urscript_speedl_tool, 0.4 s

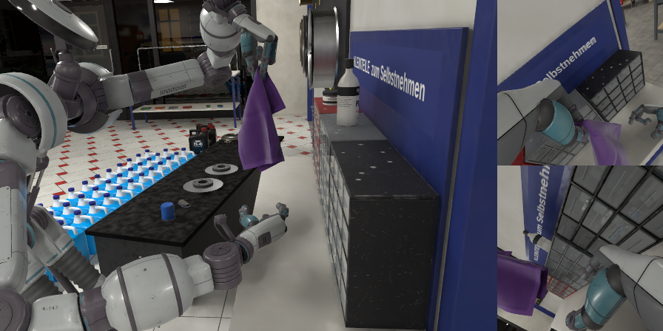R 19 457 1014, -8 -5 100, 100 -1 8, 49, tips 21 11 153, 21 106 155, 9 54 93. L 28 105 1178, 0 100 -1, -94 0 35, 0, tips 22 -45 154, 26 -66 156, 9 -56 79. Camera 1422, -1 31 95, 100 5 0

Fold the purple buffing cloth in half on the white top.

speedl(in_tool([0.009, 0.105, 0.036, 0.29, -0.18, 0.02]), a=5) # right
rq_move(151) # right
set_thumb([0.000, 0.000, 0.000]) # right
set_index([0.000, 0.000, 0.000]) # right
set_middle([0.000, 0.000, 0.000]) # right
speedl(in_tool([0.006, 0.023, 0.091, 0.00, 0.00, 0.00]), a=5) # left
rq_move(254) # left
set_thumb([0.000, 0.000, 0.000]) # left
set_index([0.000, 0.000, 0.000]) # left
set_middle([0.000, 0.000, 0.000]) # left
